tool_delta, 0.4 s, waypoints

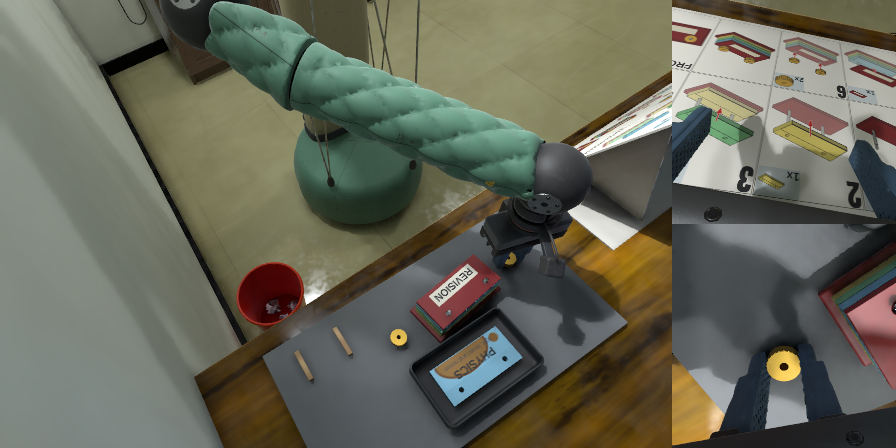R 222 631 320, 0 100 0, -96 0 -27, 24. L 529 409 555, 0 100 0, 86 0 50, 110. Base. Camera 654, -9 84 54, 99 10 0

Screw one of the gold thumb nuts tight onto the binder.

R502505456500500496492 L500500500 B500500500
